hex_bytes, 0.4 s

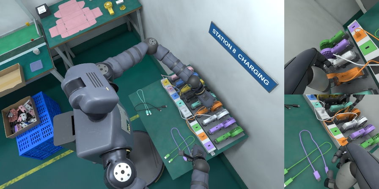R 129 1127 168, -28 96 -4, 48 18 86, 10, tips 17 29 107, 18 65 108, 7 43 74, -10 41 66, -21 39 60. L 250 1091 448, 18 98 10, -60 3 80, 7, tips 15 -31 124, 15 -64 126, 7 -43 71, -10 -40 63, -22 -40 58. Base. Camera 1224, -12 88 45, 99 14 0

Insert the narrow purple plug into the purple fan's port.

76C7F18AA6CF690B35E658008008008008008008008008008008008008008008007D47D96FA800800800ECE8008008008008008007F47FF8108008018207FF80280D800800800
